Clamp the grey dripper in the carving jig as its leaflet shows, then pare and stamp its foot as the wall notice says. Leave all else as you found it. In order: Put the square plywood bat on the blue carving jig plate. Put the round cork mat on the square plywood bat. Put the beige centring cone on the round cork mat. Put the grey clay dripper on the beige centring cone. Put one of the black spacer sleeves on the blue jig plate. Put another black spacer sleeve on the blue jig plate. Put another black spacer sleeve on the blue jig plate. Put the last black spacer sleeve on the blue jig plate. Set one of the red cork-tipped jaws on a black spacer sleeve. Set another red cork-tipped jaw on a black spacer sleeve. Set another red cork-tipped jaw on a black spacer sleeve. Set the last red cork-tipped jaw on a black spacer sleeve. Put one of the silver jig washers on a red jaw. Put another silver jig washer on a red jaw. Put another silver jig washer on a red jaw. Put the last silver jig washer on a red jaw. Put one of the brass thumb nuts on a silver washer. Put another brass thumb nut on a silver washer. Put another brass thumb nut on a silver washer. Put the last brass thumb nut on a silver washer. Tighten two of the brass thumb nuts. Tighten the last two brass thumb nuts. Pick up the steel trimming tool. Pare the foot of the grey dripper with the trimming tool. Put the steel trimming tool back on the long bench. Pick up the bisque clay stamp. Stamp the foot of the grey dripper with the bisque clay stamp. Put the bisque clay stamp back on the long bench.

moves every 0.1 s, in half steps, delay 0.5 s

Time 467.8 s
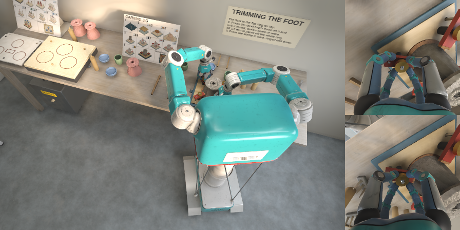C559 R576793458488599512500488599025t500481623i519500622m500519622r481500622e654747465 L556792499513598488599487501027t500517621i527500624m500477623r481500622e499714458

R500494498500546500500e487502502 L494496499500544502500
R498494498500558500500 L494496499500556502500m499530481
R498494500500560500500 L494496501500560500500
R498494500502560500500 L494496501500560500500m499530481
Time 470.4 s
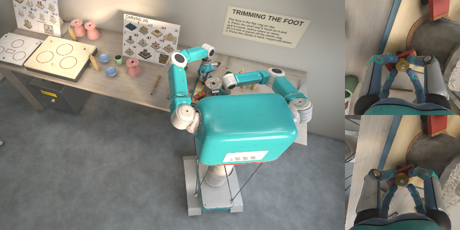C559 R576791458498599517560488579038t500474623i526500623m500525622r474500622e647748465 L555791499503598483580488442031t500520620i522500621m500476622r479500621e504717459

R627478499 L506444489522500502500i504500502r497500501
R631490500496500497500 L507468487522500502500i502500501
R629496497495500497500 L502488492514500501500
R627496497 L501494496t500501500i501500500
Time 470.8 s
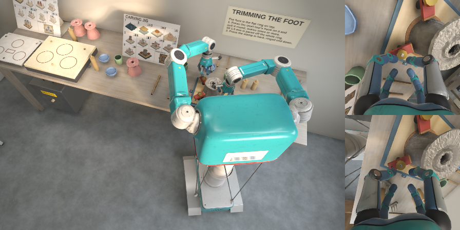C559 R580775456497598517559488579039t500474623i526500623m500526623r473500623e649733468 L554778500502599484580489442031t500520621i522500621m500475623r477500622e504710459

R629496499496500499500
R629496499496500499500
R629496499496500497500
R629496499496502497500
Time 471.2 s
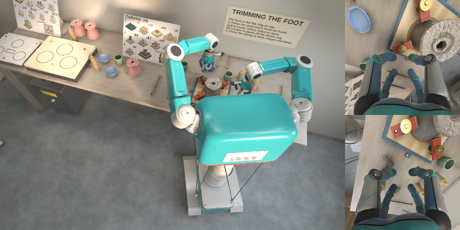C559 R606770456498599514559490580039t500474623i526500623m500526623r473500623e674728465 L555769499500600499580499441039t500526623i526500623m500474623r474500623e499700456

R629496499496502499500
R629496499496500499500
R629494499496500497500
R628494501496500497500
